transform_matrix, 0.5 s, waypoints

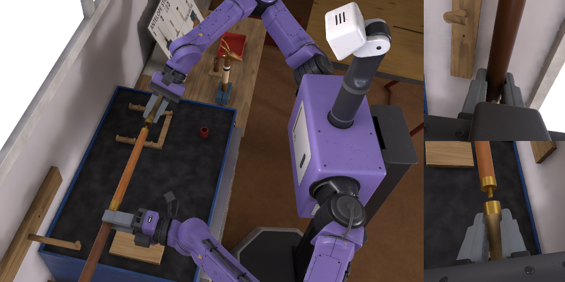R 556 -86 242, 44 54 -72, 89 -19 41, 20. L 629 244 230, 98 -20 -2, 2 1 100, 22. Base. Camera 428 750 1237, -4 -60 -80, -100 -1 6
right matrix: -0.079 0.893 0.443 0.556 0.821 -0.194 0.537 -0.086 0.565 0.406 -0.718 0.242; gripper: 0.020
left matrix: 0.195 0.019 0.981 0.629 0.981 0.009 -0.195 0.244 -0.013 1.000 -0.016 0.230; gripper: 0.022
base: 0.000 0.000 0.000

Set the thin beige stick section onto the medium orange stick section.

right matrix: -0.083 0.895 0.439 0.557 0.820 -0.189 0.541 -0.083 0.567 0.405 -0.718 0.241; gripper: 0.000
left matrix: 0.199 0.009 0.980 0.628 0.980 -0.008 -0.199 0.244 0.006 1.000 -0.011 0.232; gripper: 0.000
